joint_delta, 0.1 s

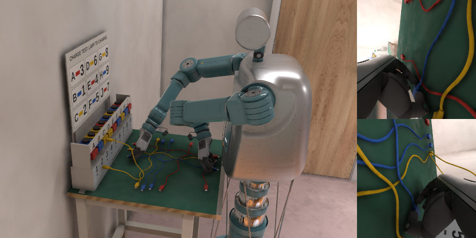R joints 84 20 -120 80 41 -7 -5, 547 -14 0, 57 7 -82, -12 99 0, 9, tips 17 29 106, 18 64 108, 6 43 74. L joints 77 -20 -123 78 109 -98 171, 181 -6 -1, -57 8 -82, -14 -99 0, 10, tips 17 -29 106, 18 -65 107, 7 -43 74. Torso joints 317. Base. Camera 155 1277 847, 13 -89 -43, -98 -17 5

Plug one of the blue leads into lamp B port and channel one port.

R498498497495501503500499t500501500i500499500m500500500 L491504505496487495500500t500499500i500501500m500500500 B500500500
